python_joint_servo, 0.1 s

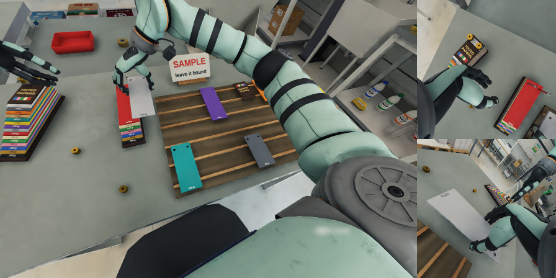R joints 86 40 -51 80 -106 88 124, 559 -20 105, -4 0 -100, 8 100 0, 53, tips 15 3 104, 18 69 105, 3 70 105. L joints 130 51 -128 69 -57 77 -111, 621 160 148, -18 -70 -69, -33 -62 71, 30, tips 13 -18 104, 20 -60 106, 5 -61 105. Torso joints 177. Base. Head -26 49. Camera 171 -34 427, 42 -29 -86, -42 -90 9
right.servo_j([1.505, 0.703, -0.896, 1.402, -1.851, 1.531, 2.164])
right.gripper.move(0.053)
right.move_thumb(0.015, 0.003, 0.104)
right.move_index(0.018, 0.069, 0.105)
right.move_middle(0.003, 0.070, 0.105)
left.servo_j([2.270, 0.891, -2.231, 1.209, -1.002, 1.345, -1.945])
left.gripper.move(0.030)
left.move_thumb(0.013, -0.018, 0.104)
left.move_index(0.020, -0.060, 0.106)
left.move_middle(0.005, -0.061, 0.105)
torso.move(0.177)
base.move(0.000, 0.000, 0.000)
head.move(-0.449, 0.852)

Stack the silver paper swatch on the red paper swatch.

right.servo_j([1.581, 0.568, -0.929, 1.156, -1.848, 1.517, 2.073])
right.gripper.move(0.038)
right.move_thumb(0.015, 0.016, 0.104)
right.move_index(0.018, 0.060, 0.105)
right.move_middle(0.003, 0.065, 0.105)
left.move_thumb(0.013, -0.017, 0.105)
left.move_index(0.020, -0.061, 0.106)
